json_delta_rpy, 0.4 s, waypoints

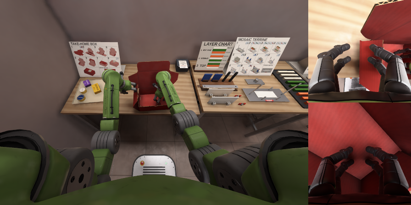R 573 -49 18, 0 3 -100, 72 -70 -2, 30, tips 18 -23 147, 18 23 147, -18 22 146, -18 -23 147. L 594 179 128, 43 -15 -89, 7 -98 20, 46, tips 19 31 147, 18 -31 147, -18 -31 146, -18 30 146. Base. Head 0 57. Camera 99 2 724, 54 0 -84, 0 -100 0

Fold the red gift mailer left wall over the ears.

{"right": {"position": {"x": -1.0, "y": -0.8, "z": -10.6}, "rotation": {"roll": 0.9, "pitch": 0.4, "yaw": 0.3}, "index": {"index_x": 0.0, "index_y": 0.3, "index_z": 0.1}, "middle": {"middle_x": 0.0, "middle_y": 23.1, "middle_z": 4.0}, "ring": {"ring_x": 0.0, "ring_y": 0.1, "ring_z": 0.4}}, "left": {"position": {"x": 4.8, "y": -50.4, "z": -12.4}, "rotation": {"roll": 9.7, "pitch": -14.5, "yaw": 0.6}, "thumb": {"thumb_x": 0.0, "thumb_y": 0.1, "thumb_z": 0.0}, "index": {"index_x": 0.0, "index_y": -0.1, "index_z": -0.1}, "middle": {"middle_x": 0.0, "middle_y": -0.1, "middle_z": -0.1}, "ring": {"ring_x": 0.0, "ring_y": 2.0, "ring_z": 0.0}}}
